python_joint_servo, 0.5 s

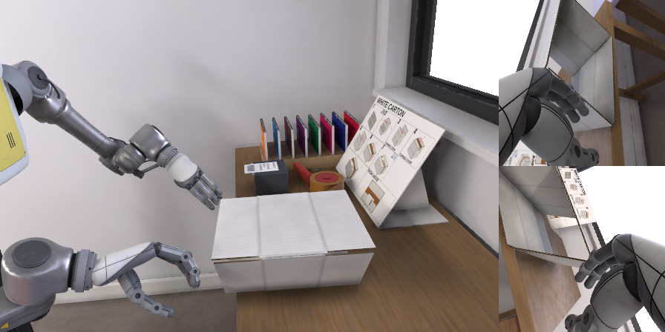R joints 10 58 -44 125 -19 -38 39, 579 -247 925, 67 -12 -73, 60 68 43, 45, tips 14 20 134, 25 82 136, 6 82 135, -11 82 131. L joints 16 36 -41 130 7 -68 -1, 561 152 898, 49 21 -85, -57 81 -13, 46, tips 14 -20 134, 25 -82 135, 7 -81 135, -11 -82 132. Torso joints 751. Base. Camera 767 -741 1365, -8 92 -38, 99 5 -9
right.servo_j([0.181, 1.014, -0.770, 2.179, -0.330, -0.664, 0.681])
right.gripper.move(0.045)
right.move_thumb(0.014, 0.020, 0.134)
right.move_index(0.025, 0.082, 0.136)
right.move_middle(0.006, 0.082, 0.135)
right.move_ring(-0.011, 0.082, 0.131)
left.servo_j([0.273, 0.622, -0.715, 2.268, 0.131, -1.192, -0.026])
left.gripper.move(0.046)
left.move_thumb(0.014, -0.020, 0.134)
left.move_index(0.025, -0.082, 0.135)
left.move_middle(0.007, -0.081, 0.135)
left.move_ring(-0.011, -0.082, 0.132)
torso.move(0.751)
base.move(0.000, 0.000, 0.000)

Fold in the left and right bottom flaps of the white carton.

right.servo_j([0.050, 0.857, -0.706, 2.013, -0.697, -0.251, 0.546])
right.gripper.move(0.046)
right.move_middle(0.006, 0.082, 0.136)
left.servo_j([0.339, 0.666, -0.933, 2.195, -0.076, -1.032, -0.307])
left.gripper.move(0.047)
left.move_thumb(0.014, -0.019, 0.134)
left.move_index(0.024, -0.082, 0.135)
left.move_middle(0.006, -0.082, 0.135)
left.move_ring(-0.011, -0.082, 0.131)
